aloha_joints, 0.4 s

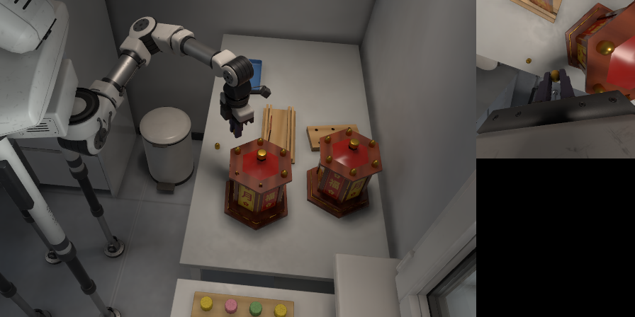R joints -66 103 74 114 71 98 102, 662 48 183, 1 -1 -100, 44 -90 1, 17. Torso joints 530. Base. Camera 564 -792 1102, 8 62 -78, 100 -9 3
[-1.154, 1.801, 1.294, 1.991, 1.244, 1.709, 1.787, 0.15, 0.530, 0.000, 0.000, 0.000]

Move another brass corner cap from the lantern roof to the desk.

[-1.325, 1.679, 1.422, 2.076, 1.406, 1.637, 2.147, 0.00, 0.529, 0.000, 0.000, 0.000]
